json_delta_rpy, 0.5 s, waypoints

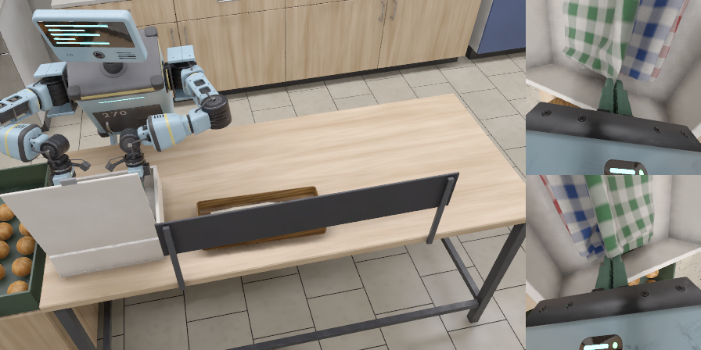R 527 -191 118, 33 2 -94, 94 2 33, 3. L 524 44 99, 33 0 -94, -94 -2 -33, 3. Base. Camera 1767 303 1386, -69 10 -71, 17 98 -3

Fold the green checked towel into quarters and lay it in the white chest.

{"right": {"position": {"x": -18.7, "y": -1.8, "z": -17.6}, "rotation": {"roll": 0.1, "pitch": 1.0, "yaw": -0.5}, "grip": 0.05}, "left": {"position": {"x": -18.7, "y": 1.1, "z": -19.6}, "rotation": {"roll": 0.3, "pitch": 0.9, "yaw": -0.1}, "grip": 0.00}, "base": {"forward": 0.1, "left": -0.2, "turn_left": 0.0}}
